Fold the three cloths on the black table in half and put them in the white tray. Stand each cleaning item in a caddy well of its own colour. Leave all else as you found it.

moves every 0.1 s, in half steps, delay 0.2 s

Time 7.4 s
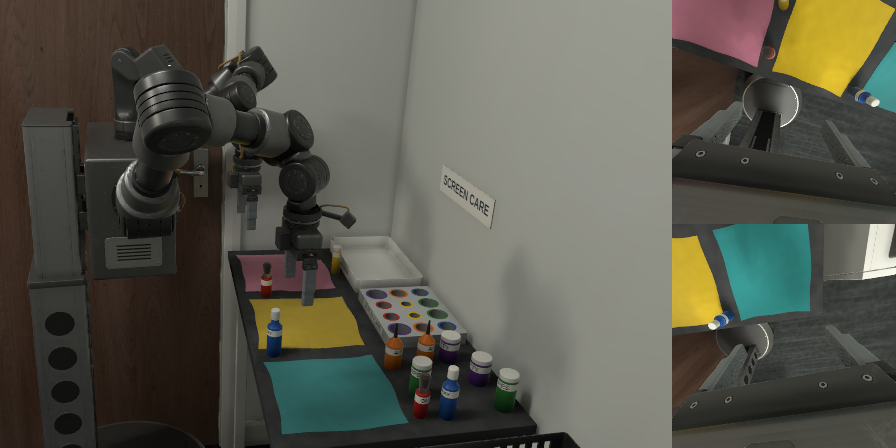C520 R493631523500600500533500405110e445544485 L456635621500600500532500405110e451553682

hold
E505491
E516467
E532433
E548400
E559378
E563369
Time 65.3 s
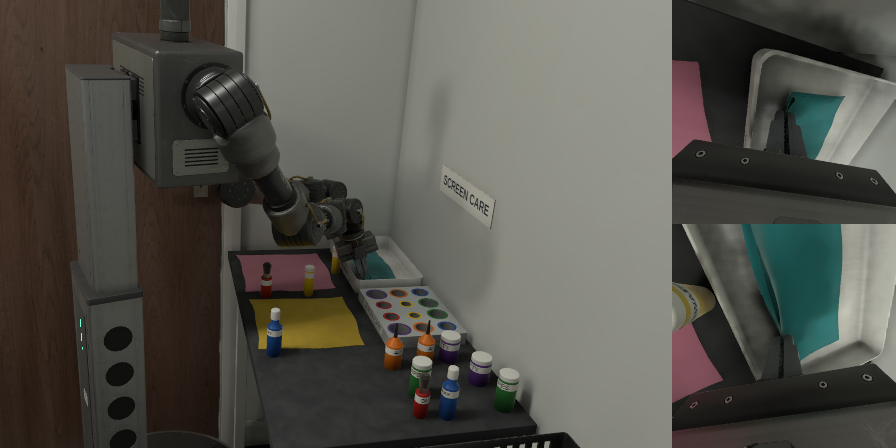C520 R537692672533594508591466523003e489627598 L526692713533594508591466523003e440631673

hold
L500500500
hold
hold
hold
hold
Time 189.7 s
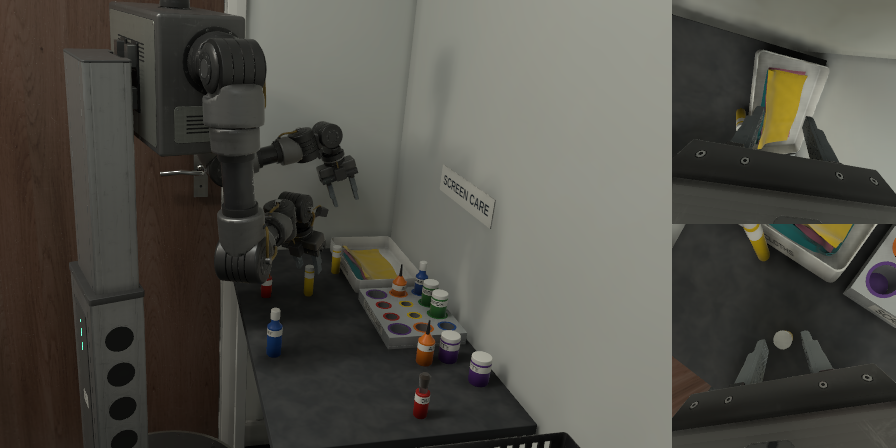C520 R497677647521591537587500451047e464630552 L520649712534594509591465523055e433617676

R505516506
R502508504
hold
hold
hold
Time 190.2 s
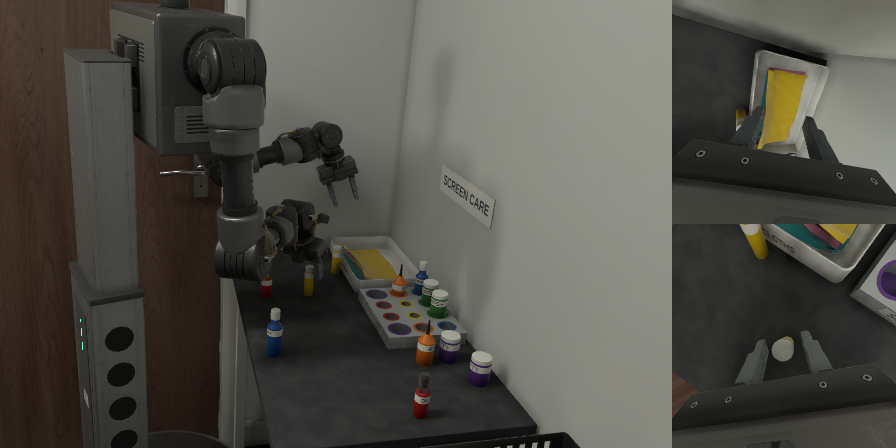C520 R498681649521591537587500451047e463630555 L520649712534594509591465523055e433617676

R500500500500500500496
hold
R500500500500500500496
R500498500500500500496
hold
R500500500500500500496
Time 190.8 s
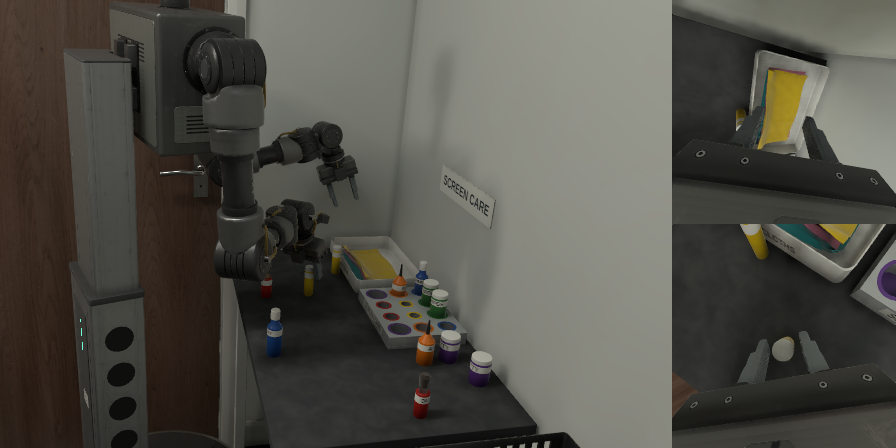C520 R498681649521591537587500451039e463630555 L520649712534594509591465523055e433617676

hold
R500500500500500500496
hold
R500500500500500500496
hold
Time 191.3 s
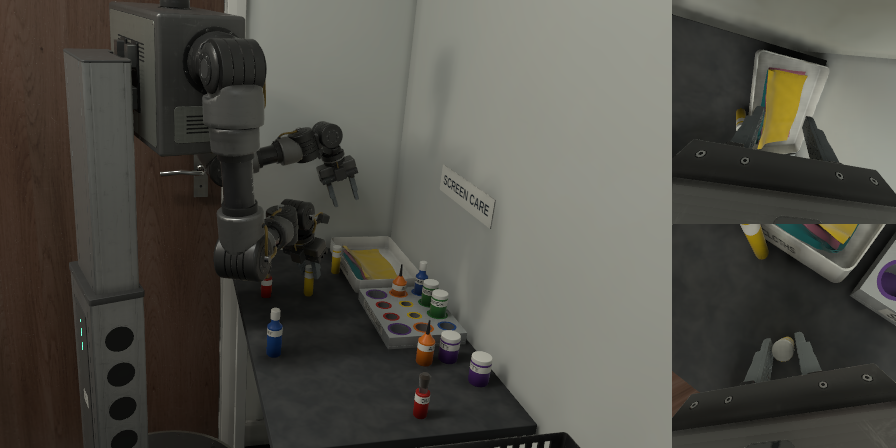C520 R498681649521591537587500451031e463630555 L520649712534594509591465523055e433617676

R498500499500500500496
hold
R500500500500500500496
hold
hold
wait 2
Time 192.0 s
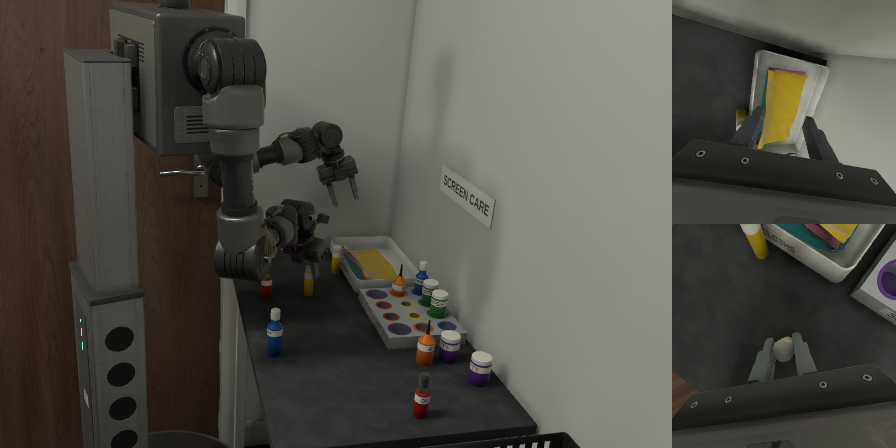C520 R498681649521591536587500451024e463630555 L520649712534594509591465523055e433617676

R500492500
R500482500
R500474500
R500468500
R500460500
R504456498
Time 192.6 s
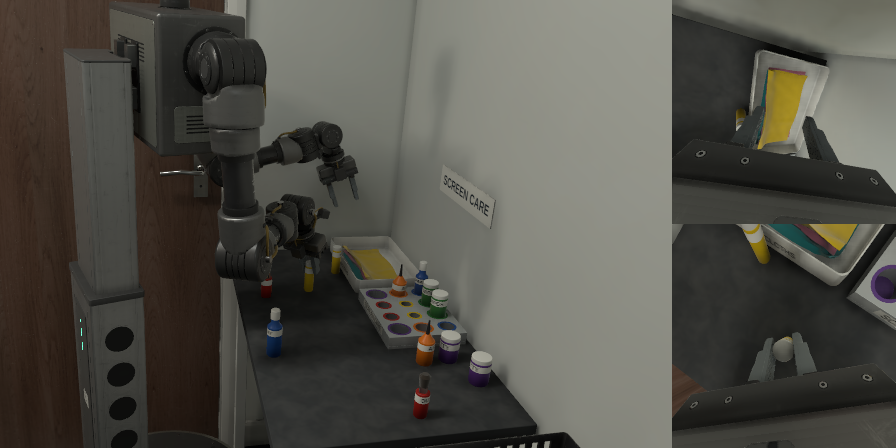C520 R498677649521591537587500451024e464630554 L520649712534594509591465523055e433617676

R517458491500504500500
R533464483500510500500
R549478475500514500500
R563494470500518500500
R568500467500520500500
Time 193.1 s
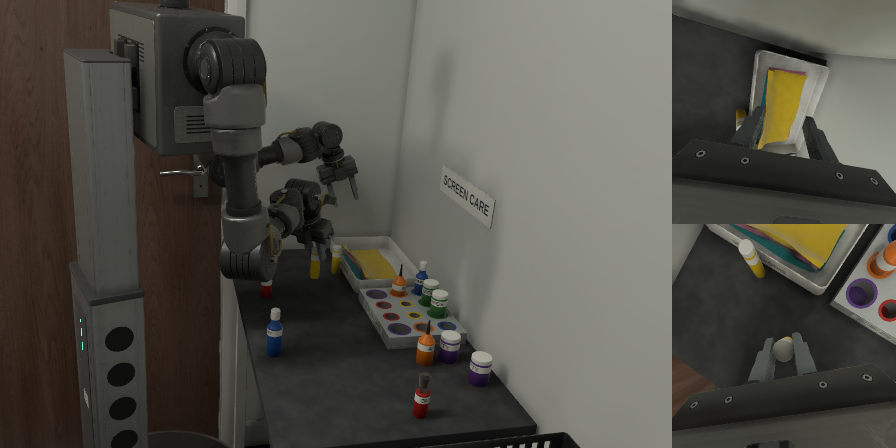C520 R503667646522591536585500447024e466629554 L520649712534594509591465523055e433617676

R572500465498520499500
R575500462498520499500
R576500463500522500500
R574502463500522500500
R572500465498520499500
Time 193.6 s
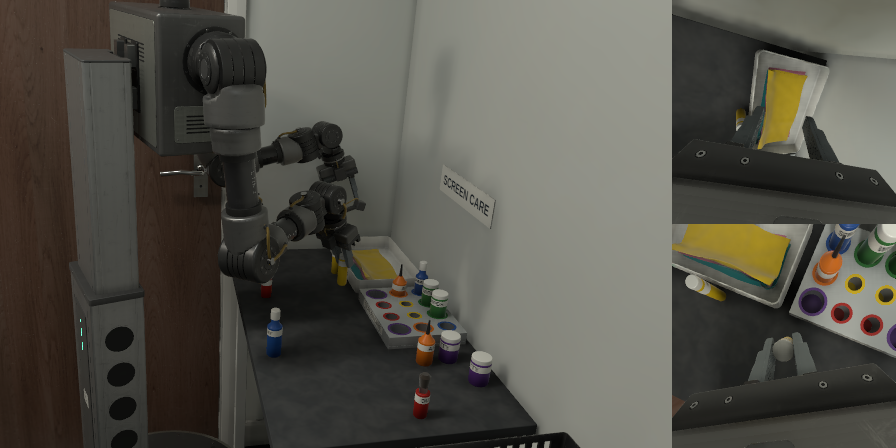C520 R522666637528591531574500433024e466629554 L520649712534594509591465523055e433617676

R574500463498520499500
R575500462500520500500
R575500462501522498500
R572500462501522498500
R571500464498520499500
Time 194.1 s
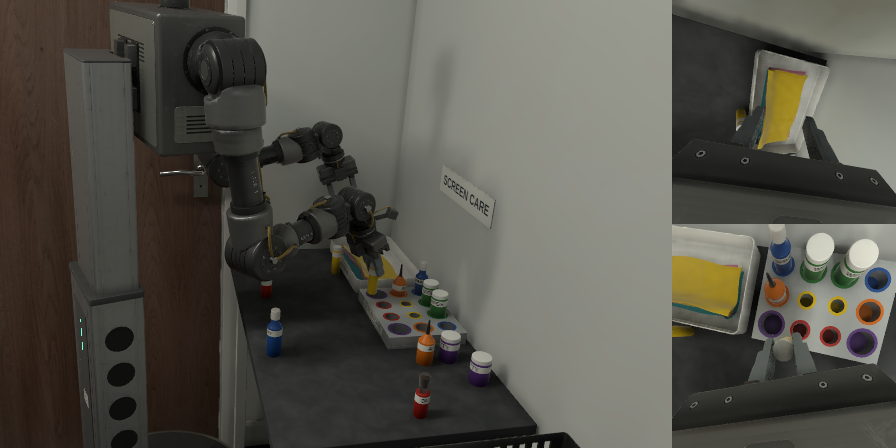C520 R542667626533591525560500420024e469629557 L520649712534594509591465523055e433617676

R568500467500520500500
R564500469500518500500
R555500471500516500500
R548502474498514499500
R540506478498512499500
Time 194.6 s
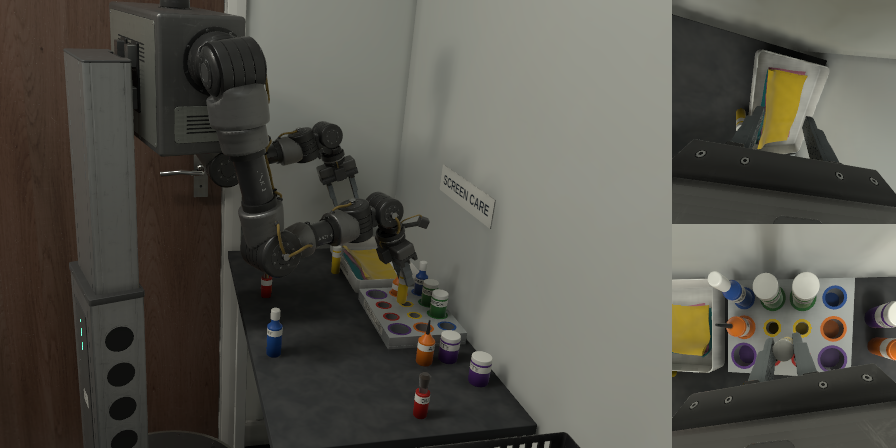C520 R560667617537591519544500410024e477627561 L520649712534594509591465523055e433617676

R527514485
R512524494
R503522500
R500516500
R498508499500502500500
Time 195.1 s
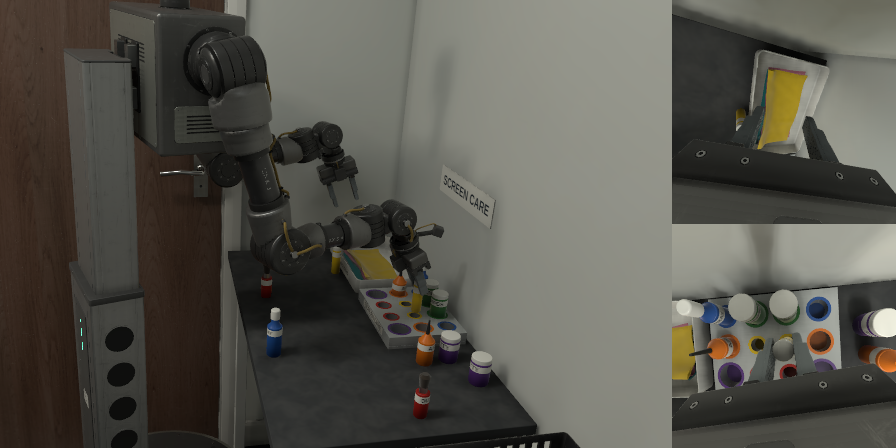C520 R567671613539591515538499407024e481626562 L520649712534594509591465523055e433617676

hold
R500500500
hold
hold
hold
R498502499
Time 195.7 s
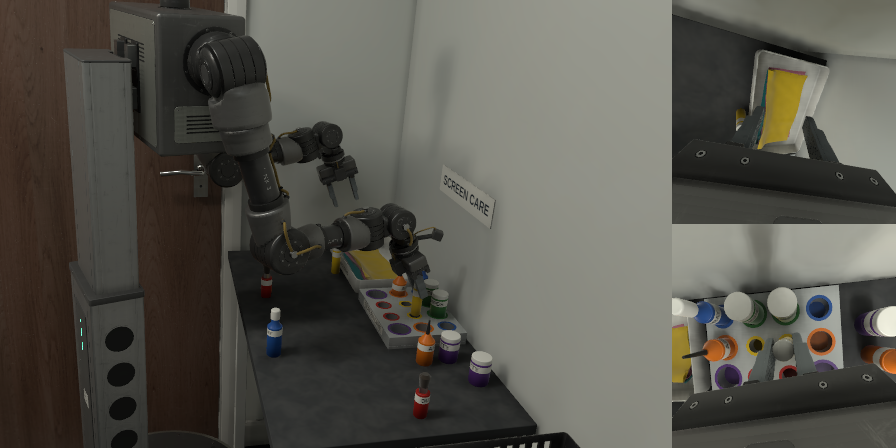C520 R567673613539591515537499407024e481626562 L520649712534594509591465523055e433617676

R498504499
R498506499
R498508499
R498508499
R500508500
R500510500
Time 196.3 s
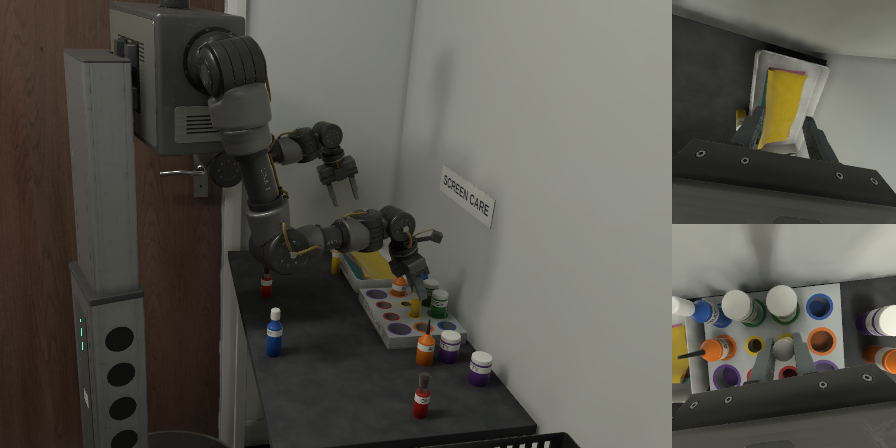C520 R567674613539591515537499407024e481626562 L520649712534594509591465523055e433617676

R500512500
R500514500
R497514500
R497514500
R500512500
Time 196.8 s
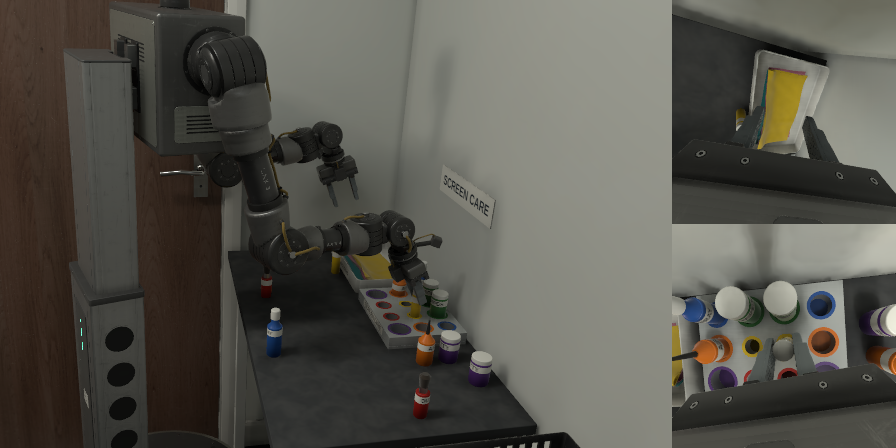C520 R567677613539591515537499407024e481626562 L520649712534594509591465523055e433617676

hold
hold
hold
R500500500500500500511
hold
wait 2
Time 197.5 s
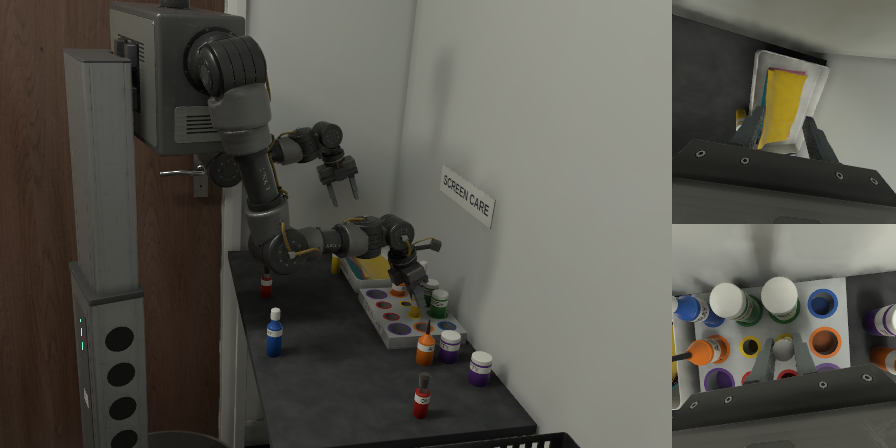C520 R567679613539591515537499407024e480626563 L520649712534594509591465523055e433617676

hold
hold
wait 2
R496492499
R491484498
R488476496
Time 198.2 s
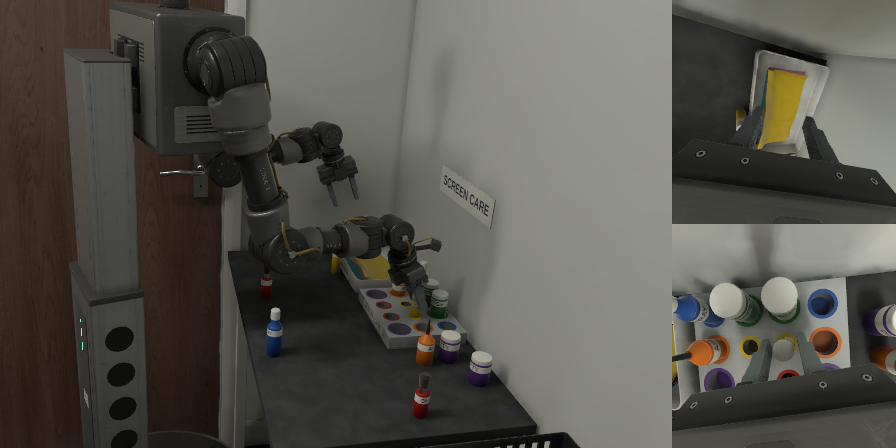C520 R567679613539591515537499407035e480626563 L520649712534594509591465523055e433617676

R488472493
R489468494
R491466495500500500532
R491462495
R492458494
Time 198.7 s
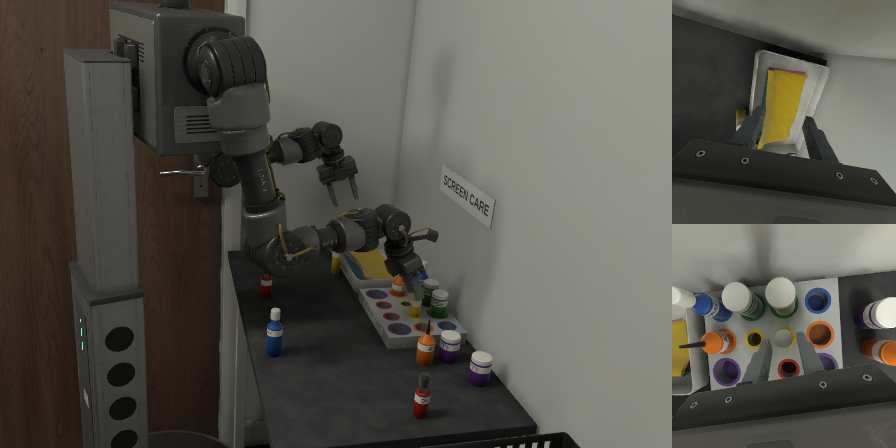C520 R564672612539591515537500407035e479627560 L520649712534594509591465523055e433617676

R502458481500502500500
R512462464500504500500
R524476445500508500500
R533492434500510500500
R538500428500510500500
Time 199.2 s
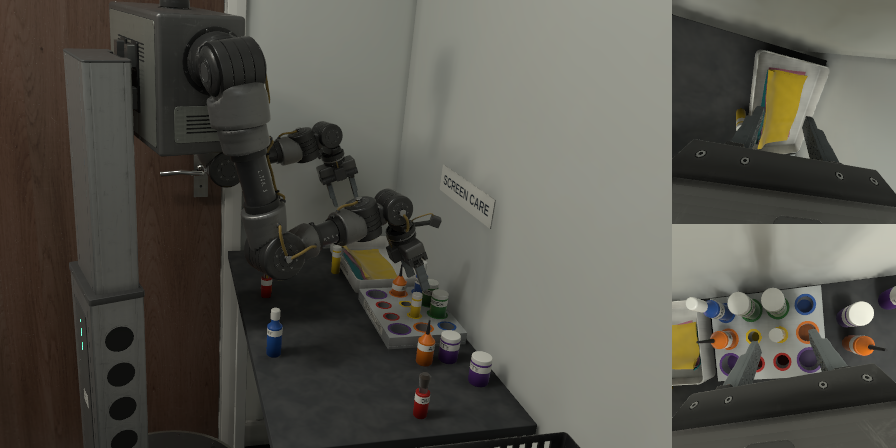C520 R565661606540591515535500406067e479627557 L520649712534594509591465523055e433617676

R540500425500512500500
R540500425500512500500
R541500423500512500500
R540500425498512499500
R541498423498512499500
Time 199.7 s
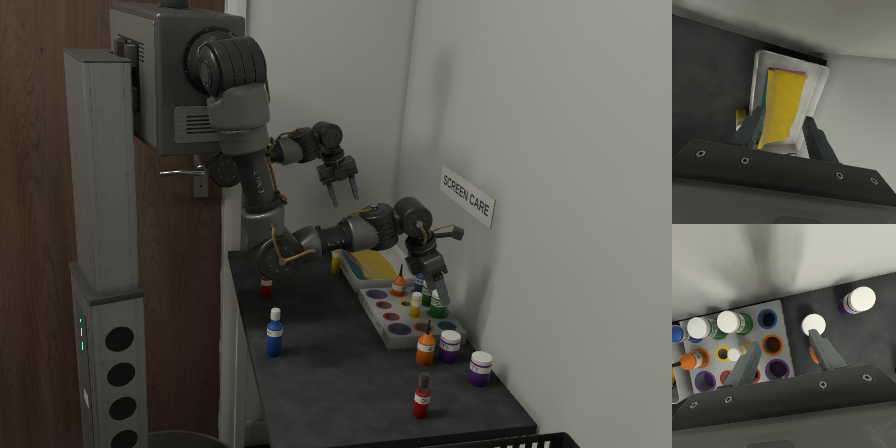C520 R575661586541591511525500403067e479627558 L520649712534594509591465523055e433617676

R541498420500512500500
R538498424500512500500
R536500430498510499500
R533502437498510499500
R529510446500508500500
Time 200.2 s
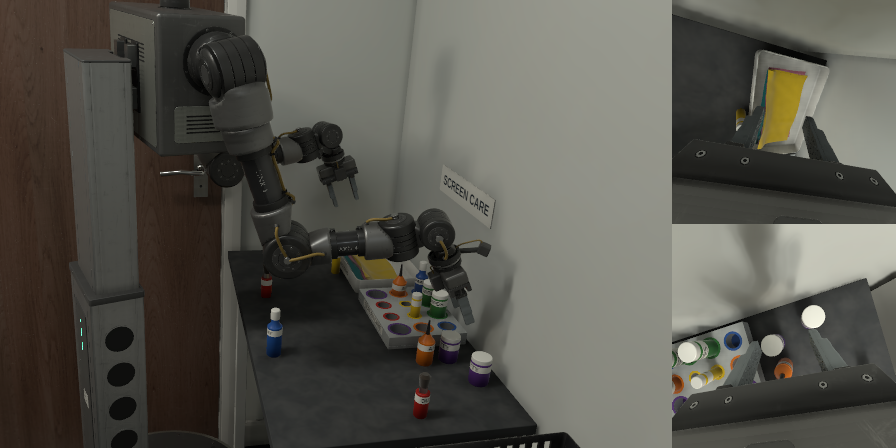C520 R585661565542591506515500401067e485625558 L520649712534594509591465523055e433617676

R521522456500506500500
R514538473500504500500
R507546485
R501544496498502499500
R498538499
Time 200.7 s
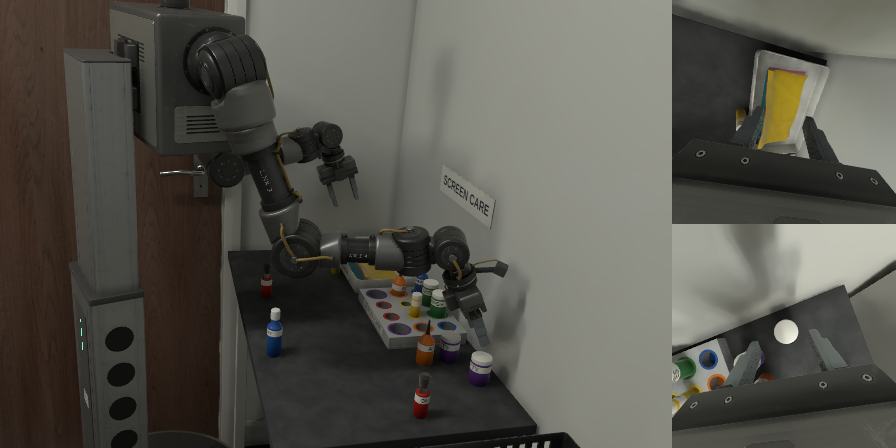C520 R591668554542591504509500400067e491624556 L520649712534594509591465523055e433617676

R500528500
R500518500
R500508500
hold
hold
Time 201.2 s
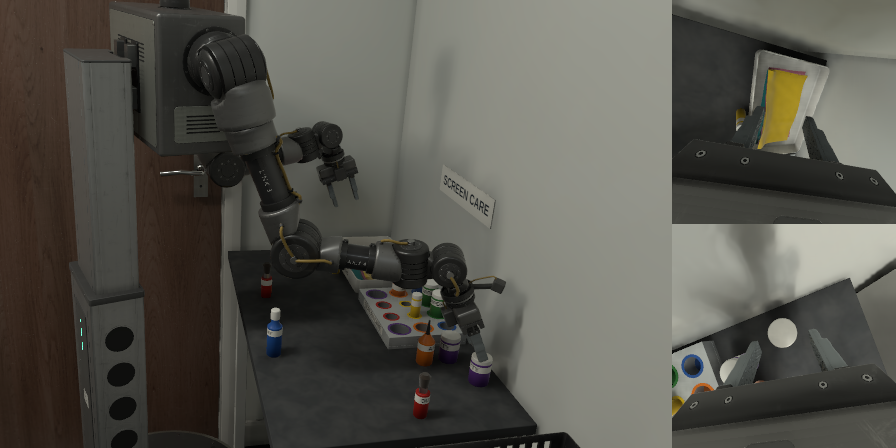C520 R591676553542591503509500400067e490624555 L520649712534594509591465523055e433617676

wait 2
R503508502
R506518502
R512524501
R513526503
R513528503
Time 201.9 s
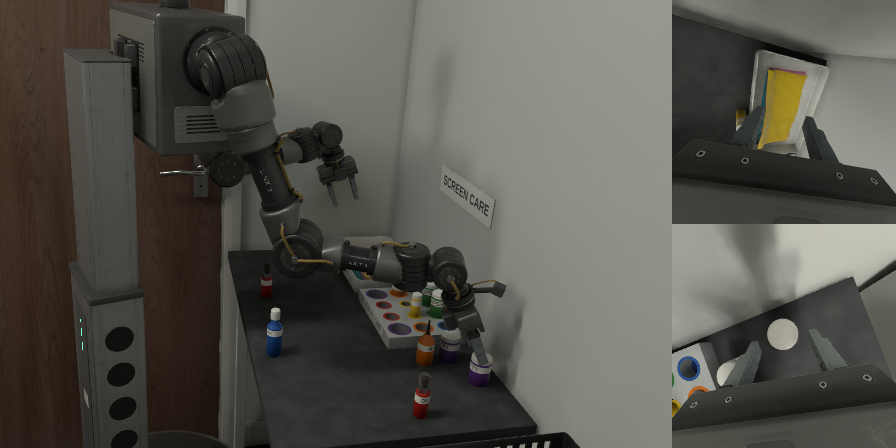C520 R592678554542591503509500400067e491623556 L520649712534594509591465523055e433617676

R512528501
R510522500
R507516500
hold
R500502500
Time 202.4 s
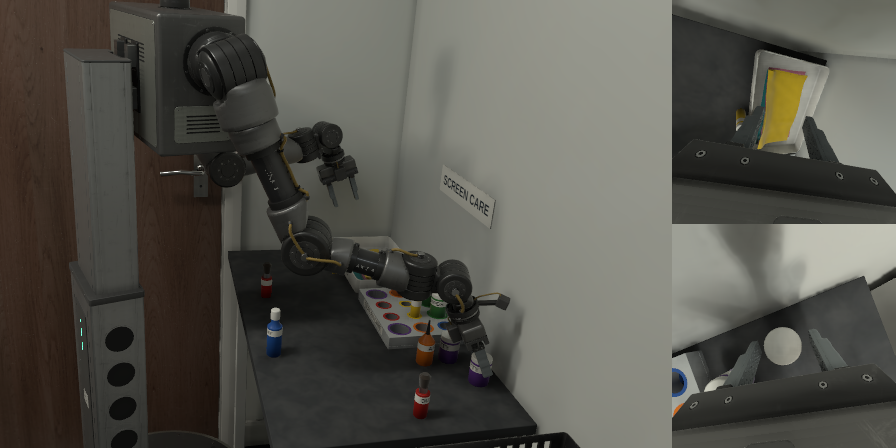C520 R596685554542591503509500400067e496622555 L520649712534594509591465523055e433617676

R500500500
hold
hold
R500500500500500500495
hold
hold
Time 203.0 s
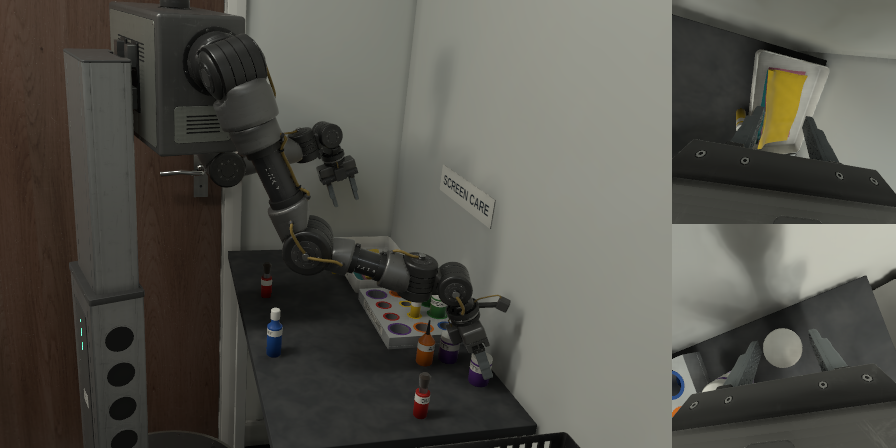C520 R596686554542591503509500400067e496621555 L520649712534594509591465523055e433617676

R500498500500500500495
hold
R500500500500500500495
R500500500
R500500500500500500495
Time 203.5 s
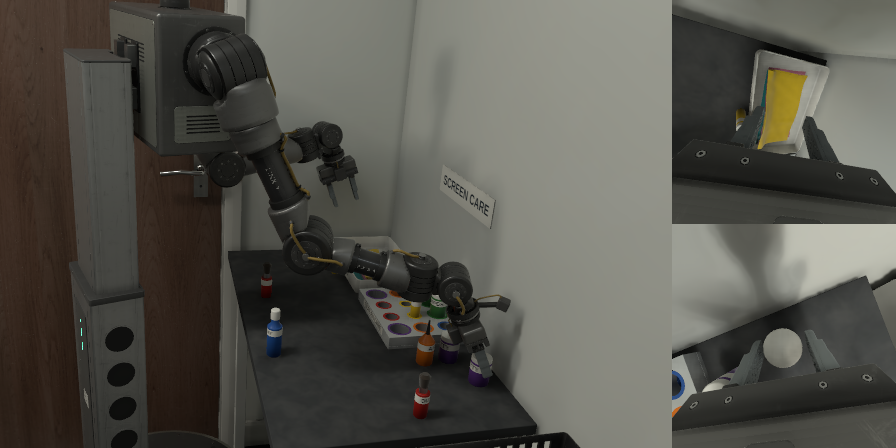C520 R596686554542591503509500400052e496621555 L520649712534594509591465523055e433617676

hold
R500500500500500500495
hold
R500498500500500500495
hold
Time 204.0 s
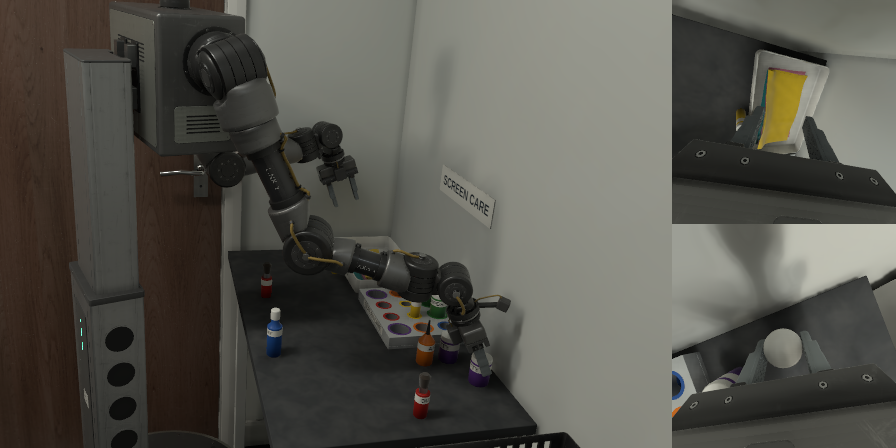C520 R596686554542591503509500400045e496621555 L520649712534594509591465523055e433617676

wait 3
R500492500
R500482500
R497472500
R497466500
R500458500
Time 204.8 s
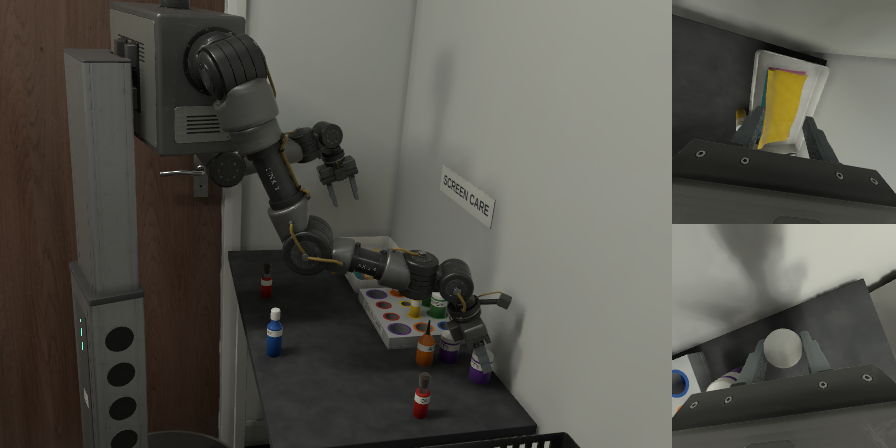C520 R596684554542591503509500400045e496621555 L521649712534594509591465523055e433617676

R500450500
R500444500
R499438502
R498436506
R493438512500498500500
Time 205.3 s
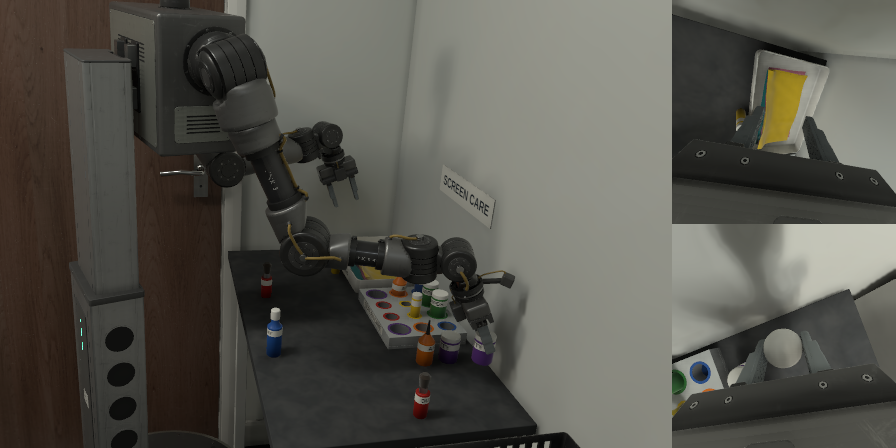C520 R596671554542591503509500400045e495622555 L520649712534594509591465523055e433617676

R485450526500496500500
R474464541500494500500
R466480554500490500500
R461494564500490500500
R459500567502490501500
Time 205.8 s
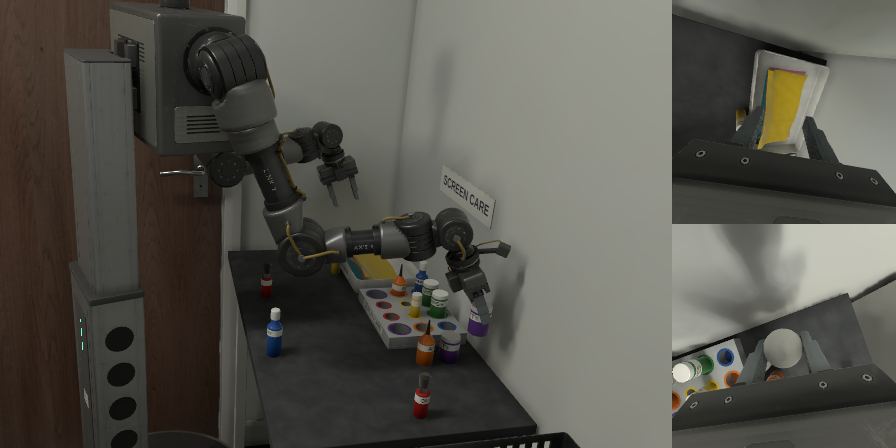C520 R592657561542590505512499401045e493623556 L521649712534594509591465523055e433617676

R458500568502490501500
R455502571500488500500
R455502571500488500500
R456500570500488500500
R457500573500488500500
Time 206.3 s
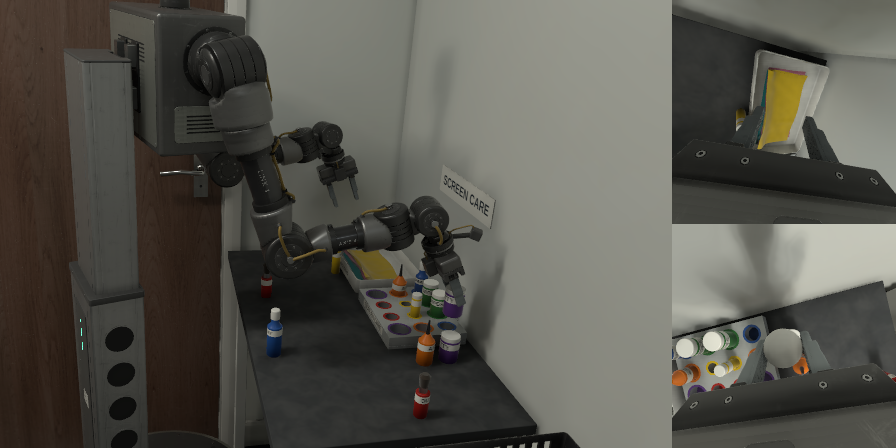C520 R580657580541591509522499403045e485626557 L520649712534594509591465523055e433617676

R455502571500490500500
R455500571502490501500
R455500571502488501500
R455502571502488501500
R455502571500488500500
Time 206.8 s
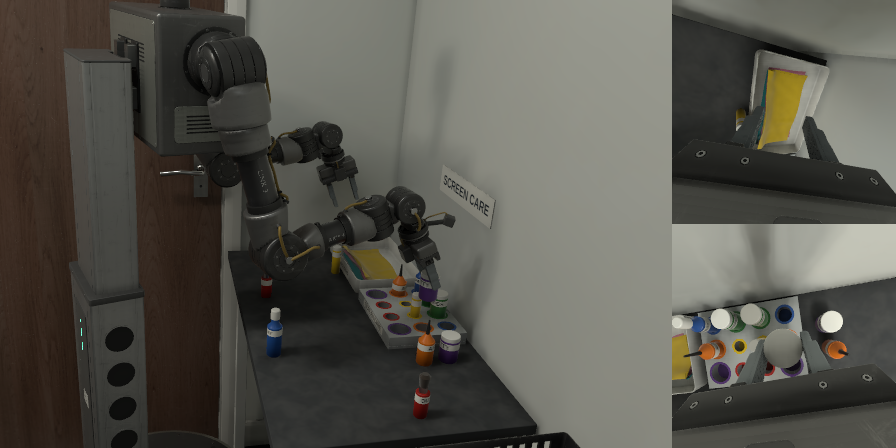C520 R569658599540591513532499405045e481627556 L520649712534594509591465523055e433617676

R455500571500488500500
R455500571500488500500
R456500570502490501500
R459500567502490501500
R460500565500490500500
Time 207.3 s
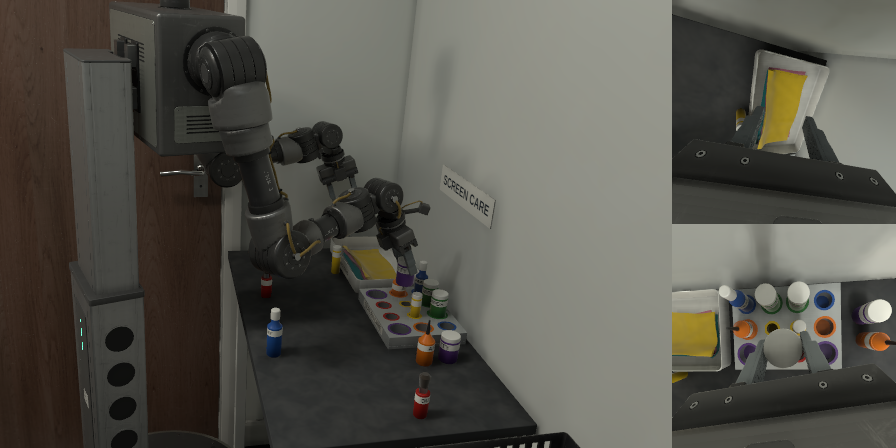C520 R557658619539591517542499409045e482626556 L520649712534594509591465523055e433617676

R463500558500490500500
R468502551502492501500
R471514544502492501500
R478524536500494500500
R483534525
